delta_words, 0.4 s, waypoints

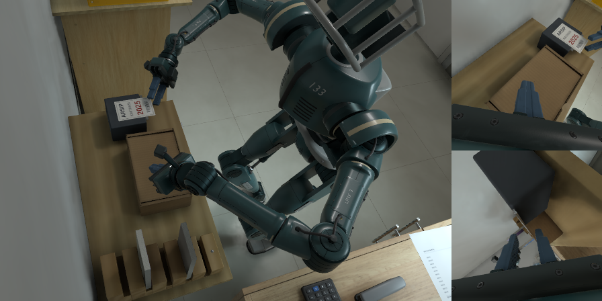R -77 950 779, -22 26 -94, 42 90 15, 30. L -45 884 487, -53 71 47, 66 1 75, 0. Base. Camera 1036, 14 84 53, 99 -16 0

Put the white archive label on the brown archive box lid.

R left 4 up 3 near 15 tipaway 0 close 30 L right 0
